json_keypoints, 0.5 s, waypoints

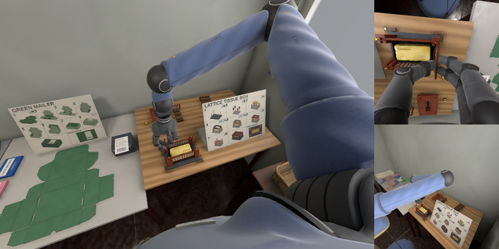R 547 -60 988, 0 8 -100, 0 100 8, 0, tips 0 -11 176, 15 11 177, -15 10 178. Base. Head -19 48. Camera 131 -31 1586, 63 -22 -75, -33 -94 0
{"arm": {"points": [546.7, -69.1, 1107.8, 546.7, -69.9, 987.3, 546.8, -50.0, 988.9], "thumb": [0.0, -11.4, 175.9], "index": [15.2, 10.6, 177.4], "middle": [-15.2, 10.1, 177.7]}, "base": [0.0, 0.0, 0.000], "head": [-0.337, 0.836]}

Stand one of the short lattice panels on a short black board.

{"arm": {"points": [553.9, -69.9, 1085.5, 545.8, -70.6, 965.4, 545.8, -50.7, 966.9], "thumb": [0.0, 6.2, 167.5], "index": [15.2, -3.3, 171.4], "middle": [-15.2, -3.7, 171.9]}, "base": [0.1, 0.0, 0.000]}
